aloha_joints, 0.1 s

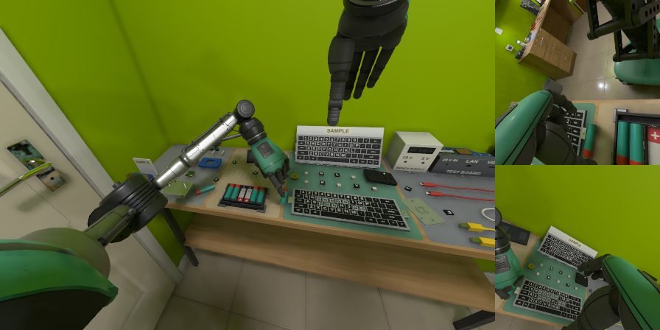R joints 127 16 -80 92 -100 98 -105, 494 51 338, 0 0 -100, 100 0 0, 96, tips 15 -12 123, 21 106 124, 4 106 125, -13 107 122, -28 104 102. L joints 65 38 -39 81 96 -102 -96, 534 179 76, 19 -13 -97, 60 80 1, 54, tips 15 0 124, 15 -94 125, 6 -44 74, -10 -40 66, -21 -39 59. Torso joints 189. Base. Camera 167 42 449, 69 41 -60, 45 -89 -9
[1.139, 0.666, -0.681, 1.410, 1.681, -1.779, -1.682, 0.56, 0.015, 0.000, 0.124, 0.015, -0.094, 0.125, 0.006, -0.044, 0.074, -0.010, -0.040, 0.066, -0.021, -0.039, 0.059, 2.224, 0.271, -1.393, 1.607, -1.750, 1.702, -1.834, 1.00, 0.015, -0.012, 0.123, 0.021, 0.106, 0.124, 0.004, 0.106, 0.125, -0.013, 0.107, 0.122, -0.028, 0.104, 0.102, 0.189, 0.000, 0.000, 0.000]

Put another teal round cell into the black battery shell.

[1.213, 0.627, -0.755, 1.304, 1.710, -1.843, -1.857, 0.56, 0.015, 0.001, 0.125, 0.016, -0.094, 0.125, 0.006, -0.044, 0.074, -0.010, -0.040, 0.066, -0.021, -0.039, 0.059, 2.223, 0.271, -1.393, 1.607, -1.750, 1.702, -1.833, 1.00, 0.015, -0.012, 0.123, 0.021, 0.106, 0.124, 0.004, 0.106, 0.125, -0.013, 0.107, 0.122, -0.028, 0.104, 0.102, 0.190, 0.000, 0.000, 0.000]
